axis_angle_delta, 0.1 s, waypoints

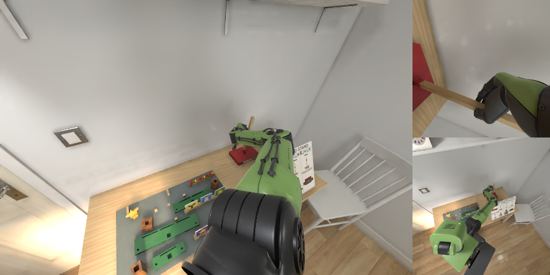R 218 -861 240, -55 -74 -39, 79 -61 2, 11, tips 16 32 124, 23 58 125, 6 58 125, -11 43 56. Base. Head -60 39. Camera 92 -75 788, 39 -68 -63, -87 -50 0

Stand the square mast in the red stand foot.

position: -0.4 -0.5 -0.4; rotation: 0.21 0.21 0.96 6.6; gripper: 0.0; thumb: 0.1 1.9 -0.7; index: -0.2 -1.2 -0.4; middle: 0.0 -0.8 -0.4; ring: 0.0 0.0 0.0
base: 0.0 0.0 0.0
head: 0.1 0.0
